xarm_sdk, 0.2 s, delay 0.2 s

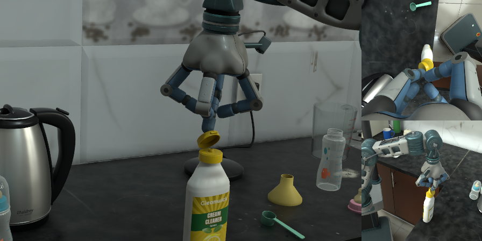R 338 450 250, 4 6 -100, -100 -5 -5, 2, tips 0 0 157, 21 0 124, 0 21 125, -21 0 124. Camera -620 250 518, 93 24 -26, 27 -96 6
arm.set_servo_cartesian([338.4, 450.5, 250.1, -177.3, 3.2, -87.0])
arm.set_gripper_position(9)
arm.move_thumb(0.0, 0.2, 157.3)
arm.move_index(20.6, 0.0, 124.3)
arm.move_middle(0.0, 20.9, 124.6)
arm.move_ring(-20.6, 0.0, 124.3)

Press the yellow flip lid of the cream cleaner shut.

arm.set_servo_cartesian([326.2, 436.8, 236.0, -177.5, 3.0, -87.0])
arm.move_thumb(0.0, 0.3, 157.3)
arm.move_index(21.1, 0.0, 125.1)
arm.move_middle(0.0, 21.2, 124.2)
arm.move_ring(-21.1, 0.0, 125.1)
